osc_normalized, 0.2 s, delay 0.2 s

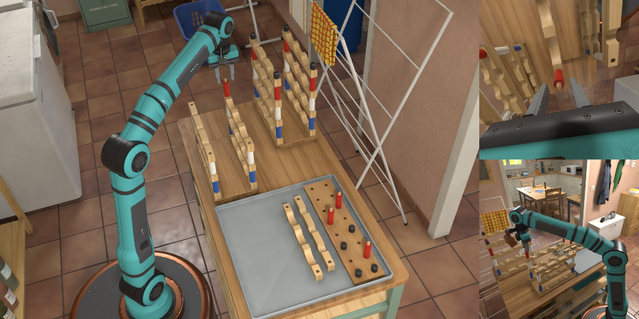R 396 542 1170, 0 0 -100, -95 -33 0, 42. Base. Camera 610 -987 2300, -9 70 -71, 100 4 -8

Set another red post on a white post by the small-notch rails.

[0.109, -0.164, -0.008, 0.000, 0.000, 0.000, 0.24, 0.000, 0.000, 0.000]
